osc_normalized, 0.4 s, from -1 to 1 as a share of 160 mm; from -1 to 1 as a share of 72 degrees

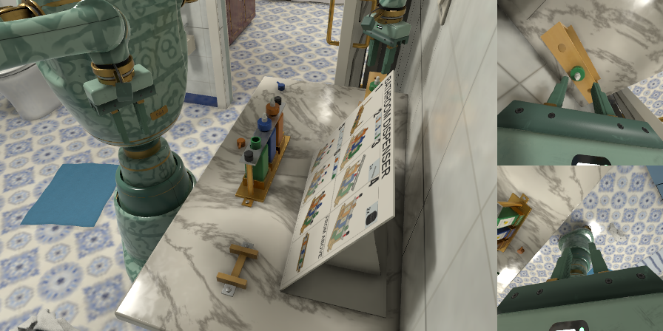R 362 -199 222, 0 0 -100, -19 -98 0, 33. L 595 416 183, 0 0 -100, -92 40 0, 44. Base. Camera 925 -487 638, -50 55 -66, 76 64 -4

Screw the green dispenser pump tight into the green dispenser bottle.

[0.000, 0.000, 0.000, 0.000, 0.000, 0.000, 0.41, 0.017, 0.000, -0.047, 0.000, 0.000, 0.000, 0.09, 0.000, 0.000, 0.000]
